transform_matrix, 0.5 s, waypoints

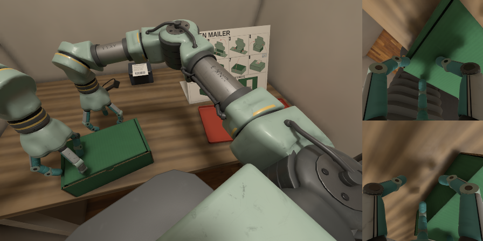R 562 -44 866, 0 0 -100, -98 19 0, 73, tips 0 -45 147, 39 22 147, -39 22 146. L 417 84 904, -16 1 -99, 82 -55 -14, 59, tips 0 38 145, 32 -18 145, -32 -19 145. Base. Head -36 49. Camera 89 -45 1303, 53 -39 -75, -59 -81 0
right matrix: -0.193 -0.981 0.005 0.562 -0.981 0.193 0.003 -0.044 -0.004 -0.004 -1.000 0.866; gripper: 0.073; thumb: 0.000 -0.045 0.147; index: 0.039 0.022 0.147; middle: -0.039 0.022 0.146
left matrix: 0.543 0.825 -0.158 0.417 0.836 -0.548 0.012 0.084 -0.077 -0.139 -0.987 0.904; gripper: 0.059; thumb: 0.000 0.038 0.145; index: 0.032 -0.018 0.145; middle: -0.032 -0.019 0.145
base: 0.000 0.000 0.000
head: -0.628 0.847

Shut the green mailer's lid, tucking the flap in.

right matrix: -0.193 -0.981 0.004 0.563 -0.981 0.193 0.003 -0.044 -0.004 -0.003 -1.000 0.866; index: 0.039 0.023 0.147
left matrix: 0.533 0.844 -0.058 0.422 0.846 -0.534 0.010 0.080 -0.023 -0.055 -0.998 0.889; gripper: 0.036; thumb: 0.000 0.029 0.140; index: 0.020 -0.012 0.139; middle: -0.020 -0.011 0.139
head: -0.626 0.848
